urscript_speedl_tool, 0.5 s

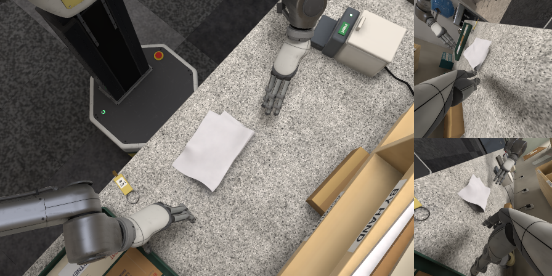R -110 840 -34, 18 91 -38, 74 13 66, 98, tips 10 1 136, 25 112 135, 6 117 136, -12 121 129. L 234 898 369, 42 88 -23, 63 -10 77, 38, tips 31 -105 101, 28 -152 108, 5 -165 110, -19 -157 105. Camera 953, -1 97 23, 100 1 0

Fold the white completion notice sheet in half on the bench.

speedl(in_tool([0.021, 0.040, -0.021, 0.02, 0.09, 0.16]), a=5) # right
rq_move(24) # right
set_thumb([0.002, 0.009, 0.001]) # right
set_index([0.000, -0.013, 0.002]) # right
set_middle([0.000, -0.015, 0.000]) # right
set_ring([0.001, -0.019, 0.000]) # right
speedl(in_tool([-0.001, 0.004, 0.002, 0.00, 0.00, 0.00]), a=5) # left
rq_move(162) # left
set_thumb([0.000, 0.000, 0.000]) # left
set_index([0.000, 0.000, 0.000]) # left
set_middle([0.000, 0.000, 0.000]) # left
set_ring([0.000, 0.000, 0.000]) # left
